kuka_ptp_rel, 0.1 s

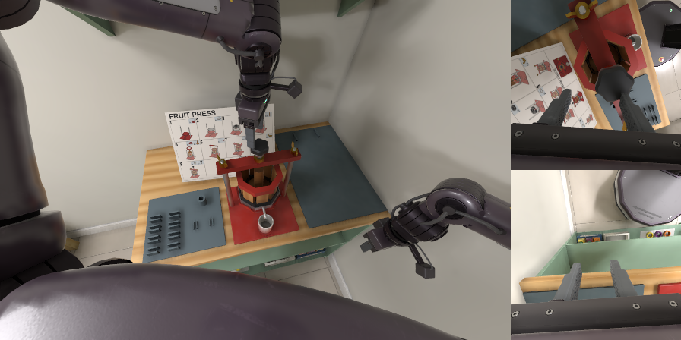R joints 64 76 -86 123 -75 -17 110, 338 -301 129, 0 0 -100, -41 91 0, 40. L joints 132 16 -129 95 -62 39 68, 506 87 356, -1 -1 -100, -99 10 1, 68. Torso joints 828. Base. Head 11 54. Camera 126 11 729, 57 12 -81, 19 -98 0

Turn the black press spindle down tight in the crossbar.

R: PTP_REL {A1 0.00, A2 -0.02, A3 0.00, A4 -0.06, A5 0.00, A6 0.02, A7 -0.04}
L: PTP_REL {A1 -0.85, A2 -1.60, A3 -0.42, A4 -2.95, A5 -0.08, A6 0.93, A7 -1.13}
